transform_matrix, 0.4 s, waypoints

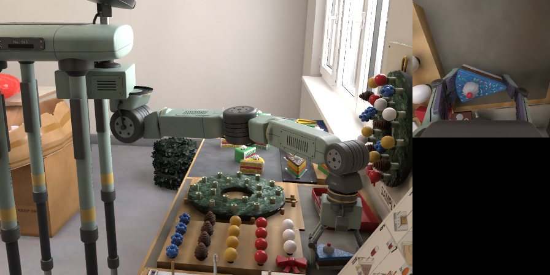R 736 -470 15, 0 0 -100, 96 -29 0, 83. Base. Camera 412 -1306 553, 3 96 -29, 100 -3 1
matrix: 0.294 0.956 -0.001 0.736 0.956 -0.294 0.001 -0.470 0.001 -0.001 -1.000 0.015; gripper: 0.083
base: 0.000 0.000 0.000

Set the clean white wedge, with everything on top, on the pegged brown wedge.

matrix: 0.302 0.953 -0.001 0.737 0.953 -0.302 0.001 -0.465 0.000 -0.001 -1.000 0.101; gripper: 0.077
